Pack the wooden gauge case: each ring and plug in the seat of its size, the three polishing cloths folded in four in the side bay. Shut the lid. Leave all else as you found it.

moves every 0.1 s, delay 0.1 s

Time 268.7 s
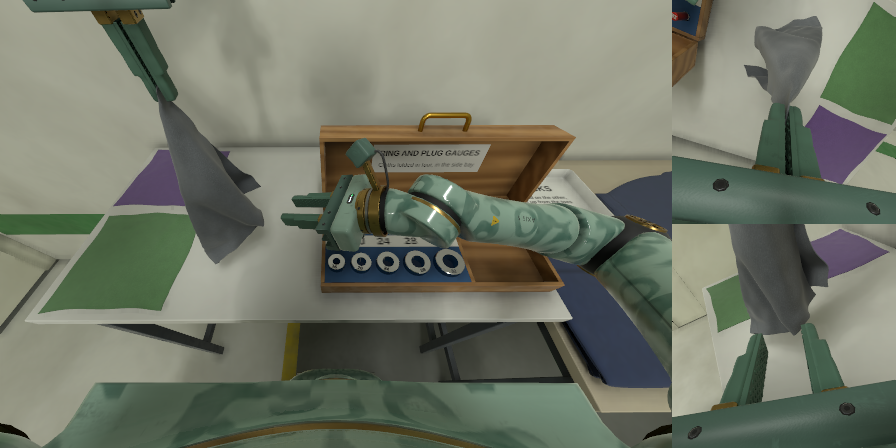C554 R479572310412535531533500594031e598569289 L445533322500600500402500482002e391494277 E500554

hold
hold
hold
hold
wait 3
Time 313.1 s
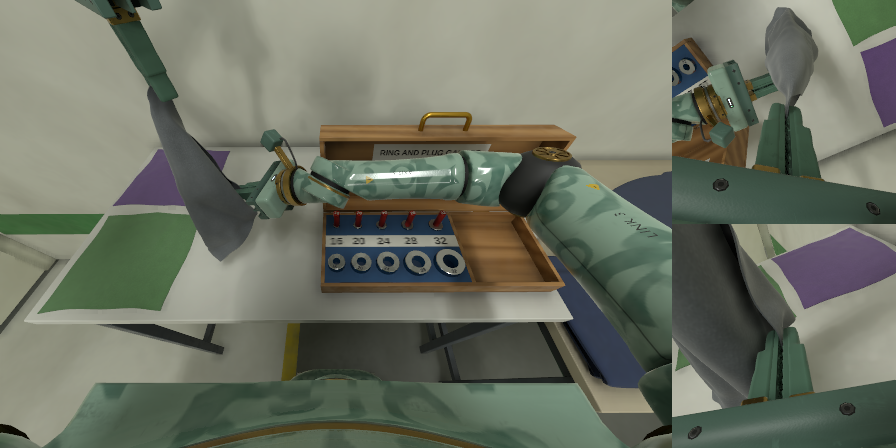C554 R447583331411537526528500596002e567554305 L445532322500600500427500568002e391508285 E500554

hold
hold
hold
hold
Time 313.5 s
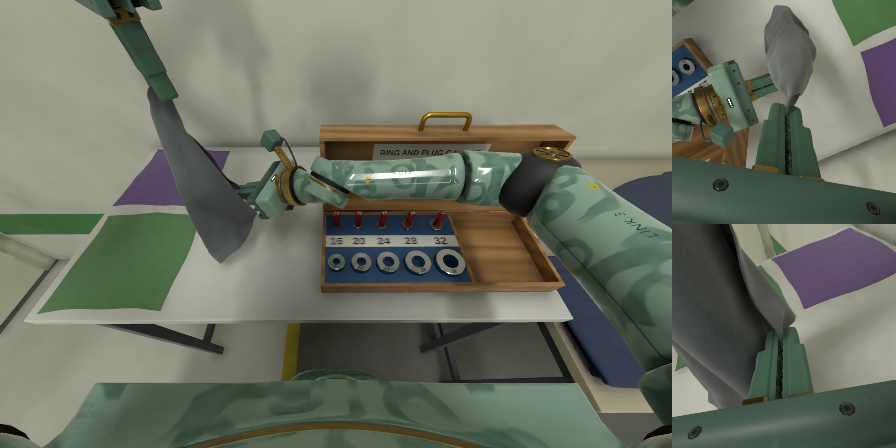C554 R447583331411537526528500596002e567554305 L445532322500600500427500568002e391508285 E500554

hold
R501499499 L500499499500503500500
R503498498499500499500 L499500499500507500500
R505497497499500498500 L498500499500512500500
R506497496499500497500 L498501499500516500500
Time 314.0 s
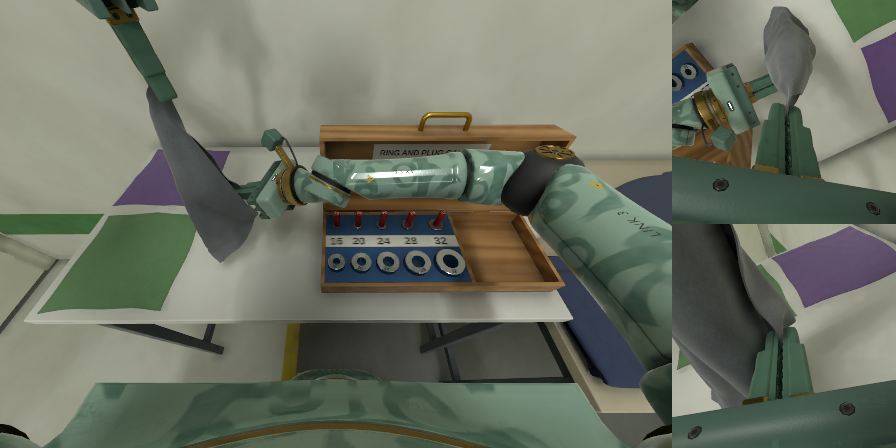C554 R448583330411539526528500596002e568553306 L445533321500600500434500575002e390507285 E500554

R507497496499500497500 L498501500500518500500
R507496495499500497500 L498501500500519500500
R507496496500499497500 L498500500500519500500
R507496495499499497500 L498501499500519500500
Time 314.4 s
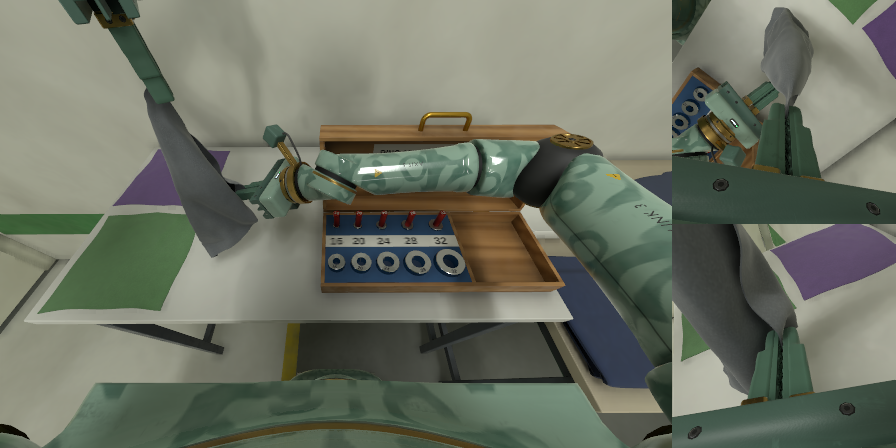C554 R451582328413543525528500596002e570549306 L444533322500600500457500590002e389507284 E500554

R507496496499500497500 L497501499500519500500
R507496496499500497500 L497501499500519500500
R507496495500499497500 L498501500500520501500
R507496495499499497500 L498501500500519501500
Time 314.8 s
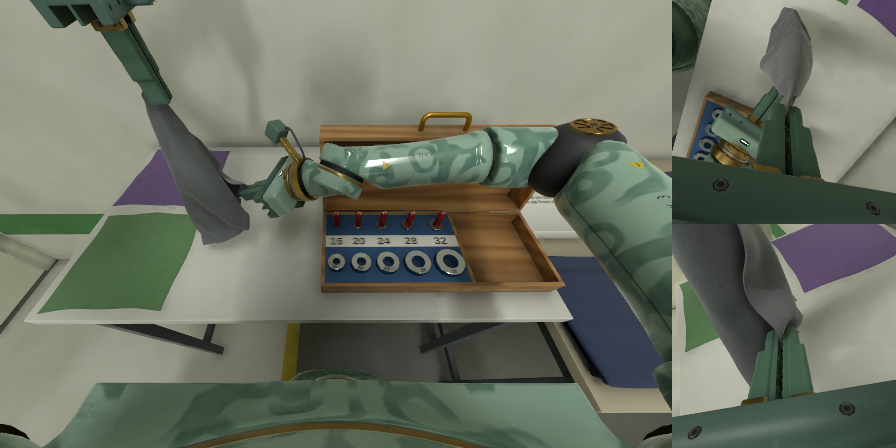C554 R454580327415547524527500596002e572544306 L443534322500600500484500599002e389506282 E500554

R508496496499499497500 L498500500500519500500
R507496496499500497500 L497501499500519500500
R506496496499500497500 L497501500500519500500
R506497495499499497500 L498501500500519500500
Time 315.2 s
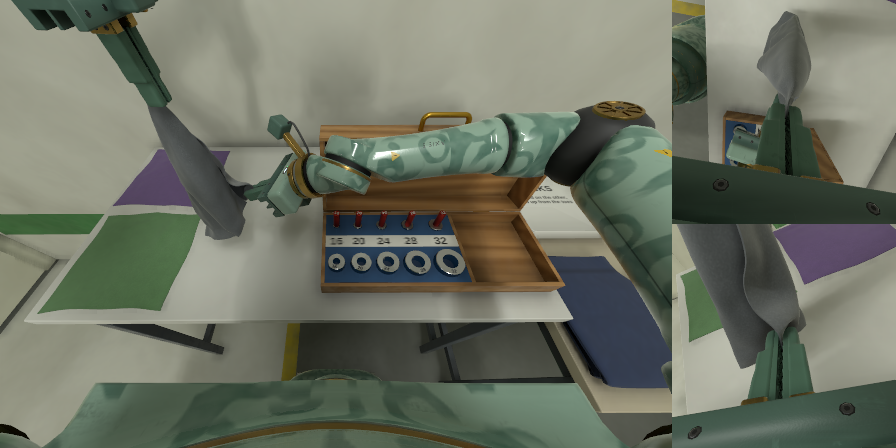C554 R457578325417551523527500596002e574539306 L442534322500600500512500599002e388505281 E500554

R506497496499499497500 L498501499500519500500
R506496497499500497500 L498501499500519500500
R505496497500500497500 L497501500500519500500
R505497496500499497500e502487499 L497501500500519500500
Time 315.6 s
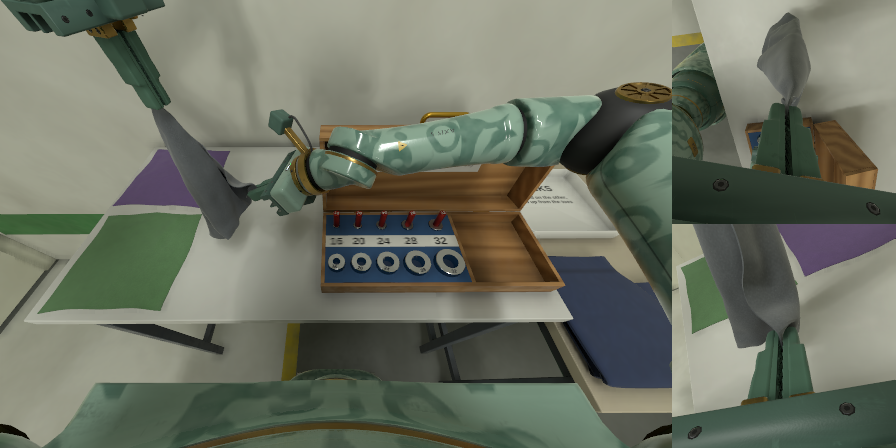C554 R459577324419554522526500596002e575535306 L441535322500600500540500592002e387505280 E500554

R505497497499499498500e502487499 L497501500500519500500
R505496497499500498500 L497501499500519500500
R505496497499500497500 L497502499500519500500
R505496496499499497500 L497501500500519500500
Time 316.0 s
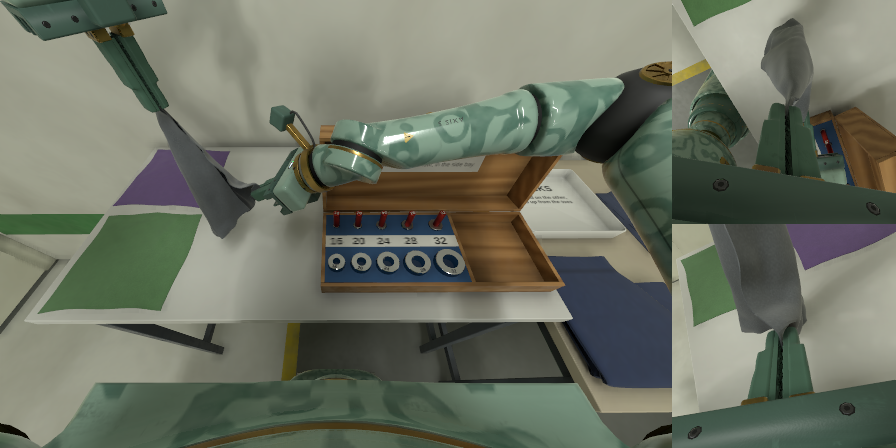C554 R462576323421557521526500597002e575530306 L439536322500600500564500576002e386504279 E500554

R504496496500499497500 L497501500501519500500
R504496497500500497500 L497502499501519500500
R504495497499500497500 L496502499500519500500
R504496497499499497500 L496502499500519499500
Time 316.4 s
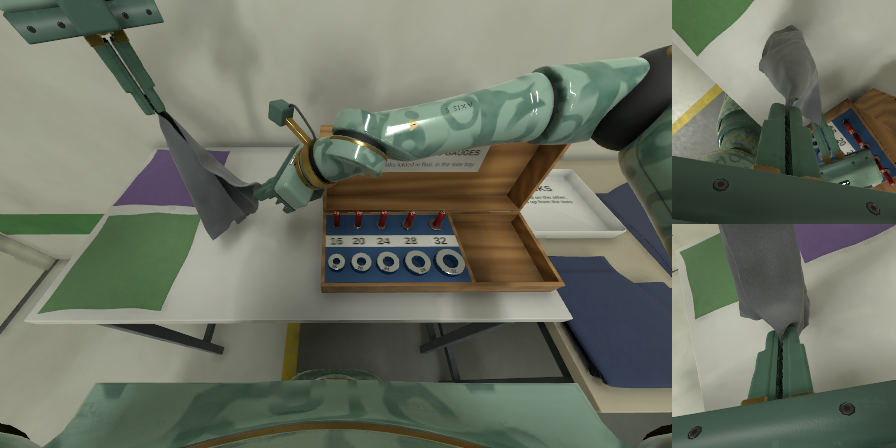C554 R463574321423561520525500597002e576526305 L438537322500600501583499555002e385504278 E500554

R504495497499499497500 L496502500501519499500
R504495496499499497500 L496502499501519500500
R504495496500499497500 L496502499501519500500
R504495497500499497500 L497502499501520500500
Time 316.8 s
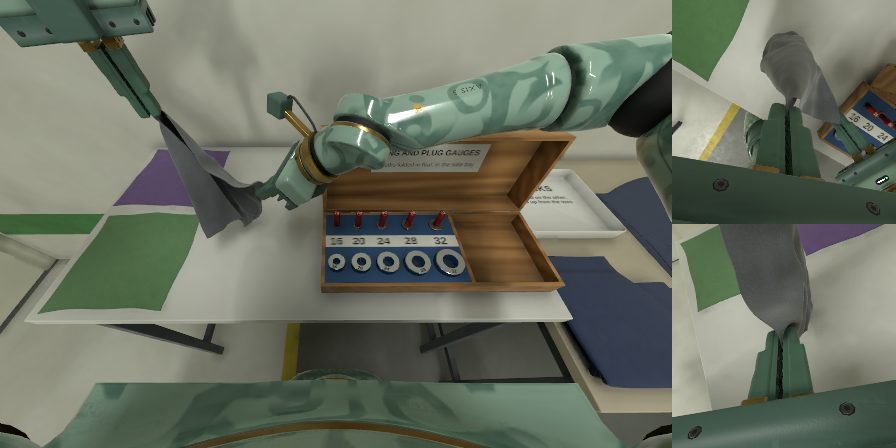C554 R465572320426564518524500597002e576521305 L436538322501600502596498530002e383505276 E500554

R503495497499500496500 L496502499500519499500
R503495497499500496500 L496503499500519499500
R503495497499499497500 L495503500501519499500
R504495497499499497500 L496503499501519500500
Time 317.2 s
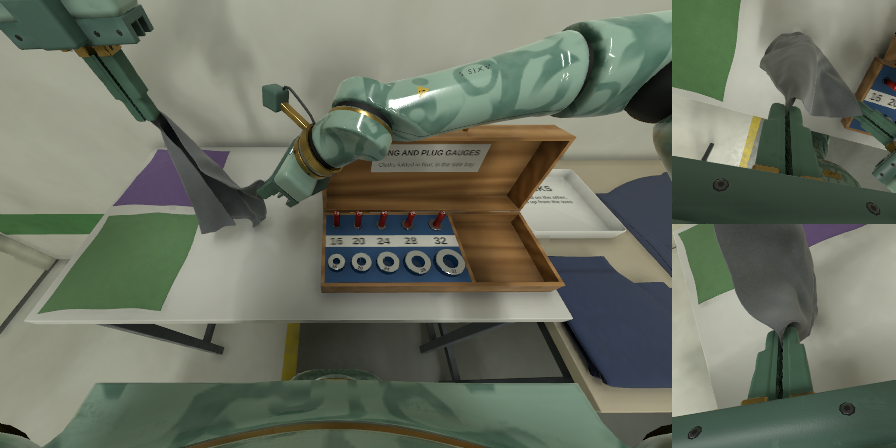C554 R467570319429568517523500597002e576518304 L434540322503600503600497501002e381506275 E500554

R504494498499499496500 L496502499501519500500
R503494497500499496500 L495503499501519499500
R502494497500499496500 L495503499501519499500
R502495497499499496500 L495504499501519499500
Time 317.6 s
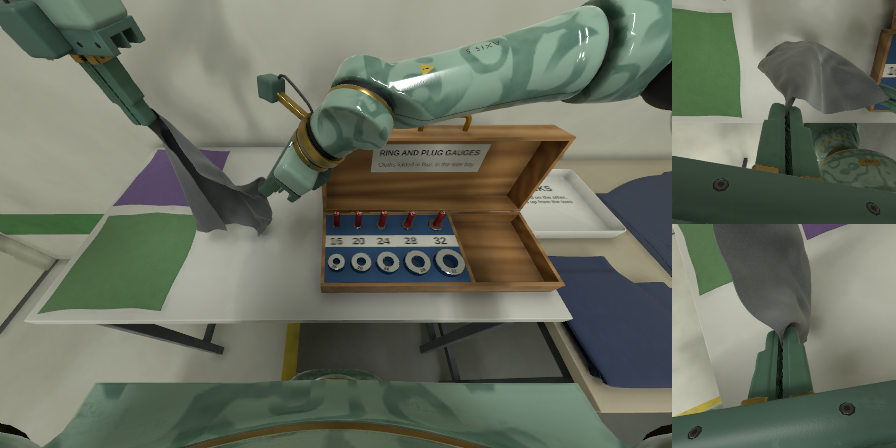C554 R468568318433572516522499598002e575514303 L432541322505600503596496473002e380507273 E500554

R503494498499499497500 L495503499501519499500
R503493498499499497500 L495503499501519499500
R503493497499500495500 L495503498501519499500
R503492497499500494500 L495504498501519499500
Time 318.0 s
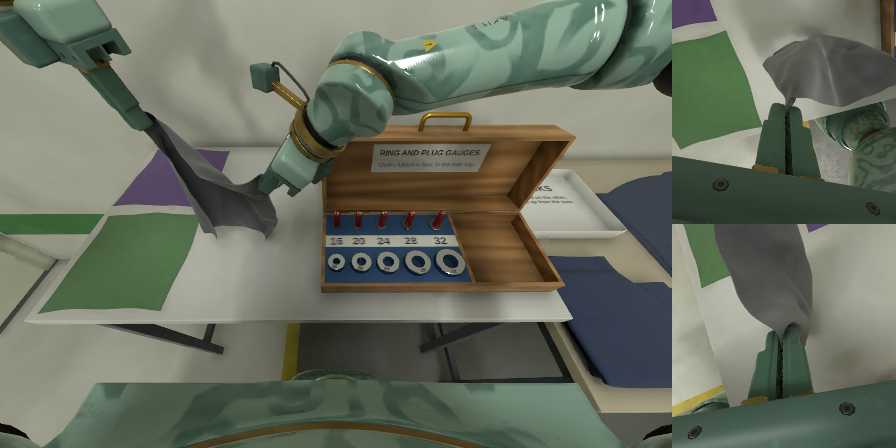C554 R469566317437576514521500598002e574511302 L430543322507600503585496447002e377508271 E500554

R503491497499499494500e494486496 L495504499501519499500
R503491496499498495500 L495503499502519499500
R503492496499498495500 L495503499502519499500
R503492497499499494500 L495504498501519499500
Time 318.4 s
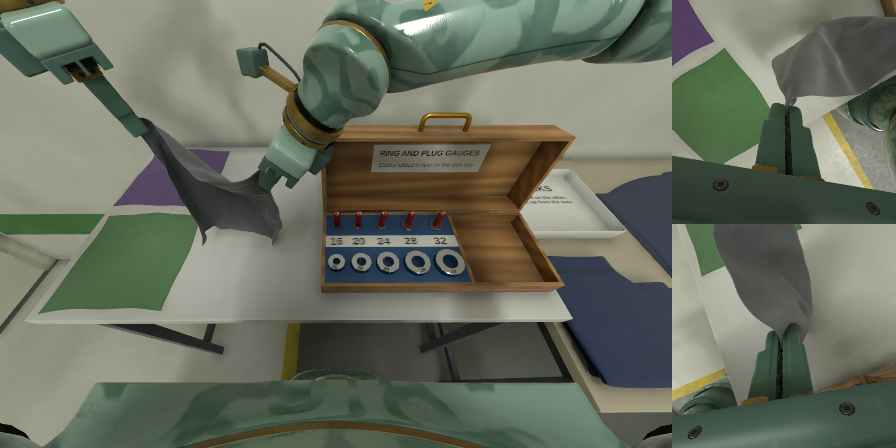C554 R470562316443581511519500598002e572506301 L428545321509600504566496425002e375510269 E500554

R503491497499499494500 L495504499501519499500
R503491496499499495500 L494503499501519499500
R504491496499499495500 L494503498501519499500
R504491496499499494500 L495503498501519499500
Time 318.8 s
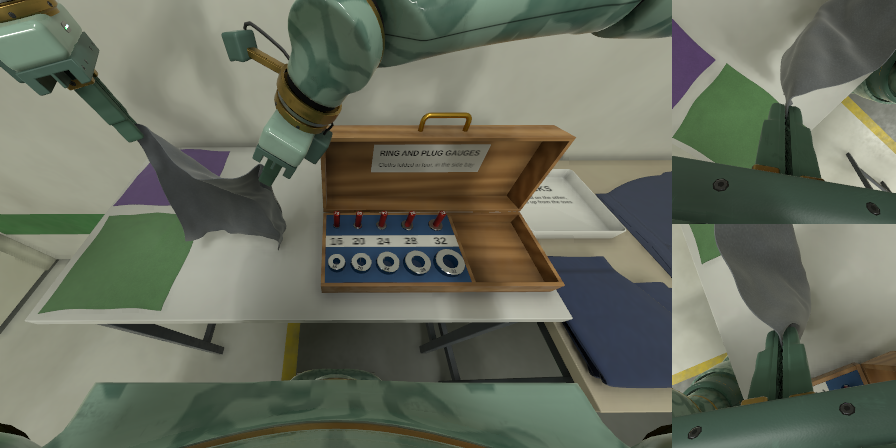C554 R472559314450586509518500598002e570502299 L426546321511599502542497409002e374511267 E500554

R503491497499499494500 L495504498501519499500
R503490497499499494500 L495504499501519499500
R503491496499498494500 L495503499501519499500
R503492496499498495500 L495503499501518500500
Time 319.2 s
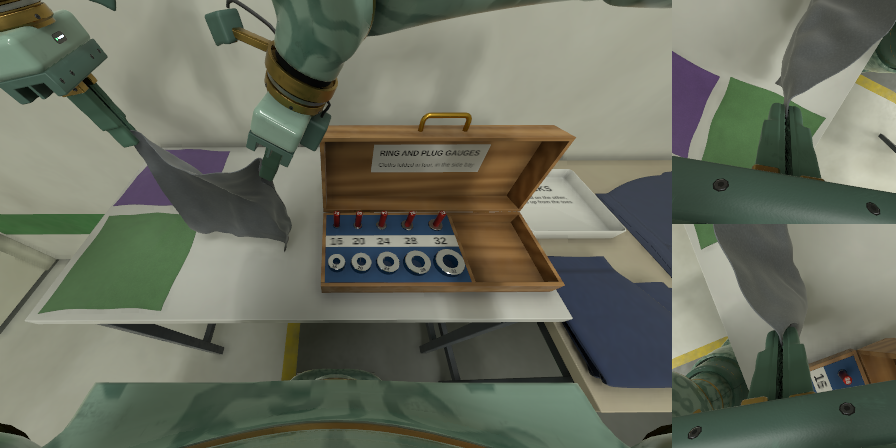C554 R473555313457590507516500599002e567498298 L423548321513599500515498401002e373512266 E500554

R503493497499499496500 L495503498501515500500
R503493498499500496500 L497502499501512500500
R502495498 L498501499501510499500
R501497498500499498500 L498501499500507499500
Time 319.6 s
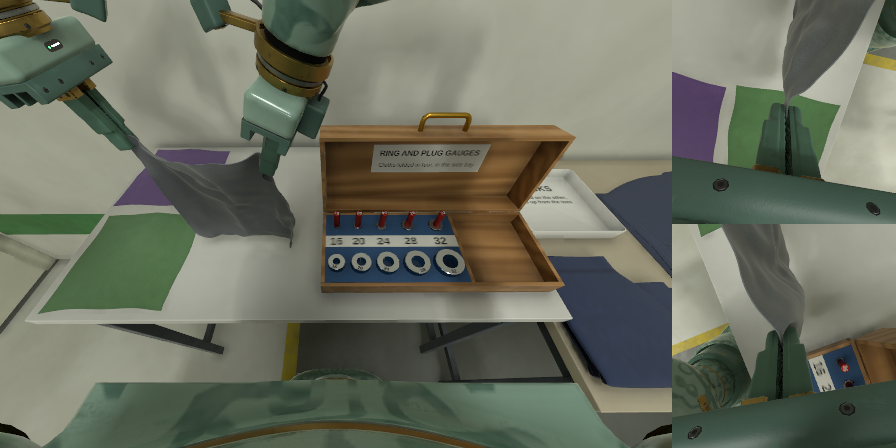C554 R474552312462592506516500599002e566496297 L422549320514599499496500400002e372513265 E500554

L499501499500504500500
hold
hold
hold
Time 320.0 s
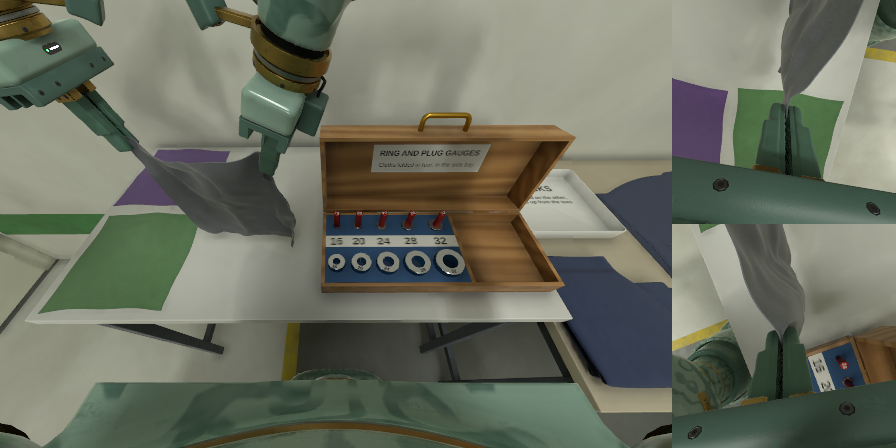C554 R474552312463593505515500599002e565496296 L422550320514599499492500400002e372513265 E500554

hold
hold
hold
hold
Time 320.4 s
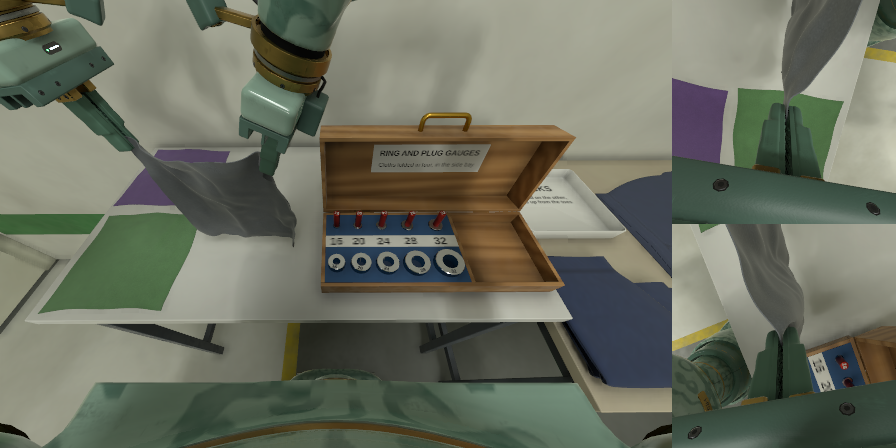C554 R474552312463593505515500599002e565496296 L422550320514599499493500400002e372513265 E500554

hold
hold
hold
hold
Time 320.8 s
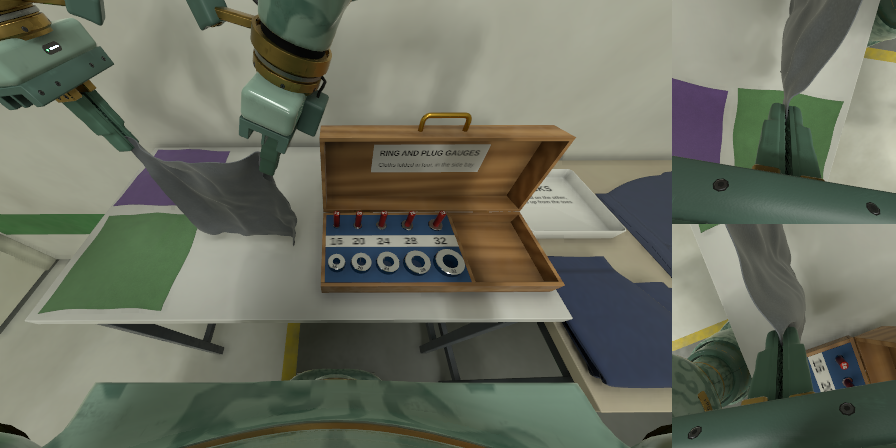C554 R474552312463593505515500599002e565496296 L422550320514599499493500400002e372513265 E500554

hold
hold
hold
hold
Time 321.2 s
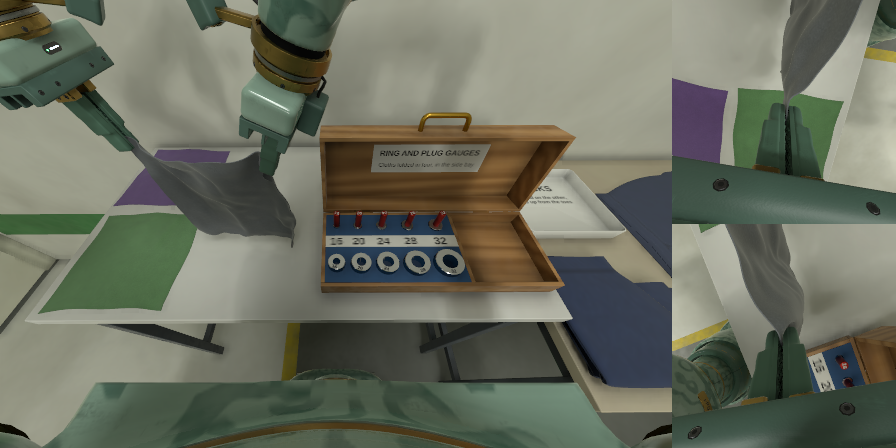C554 R474552312463593505515500599002e565496296 L422550320514599499493500400002e372513265 E500554

hold
L500499500
R500499498500503500500 L501499502500503500500
R499499497500505499500 L502500505500506500500
R498500495500508499500 L503502509500510501500
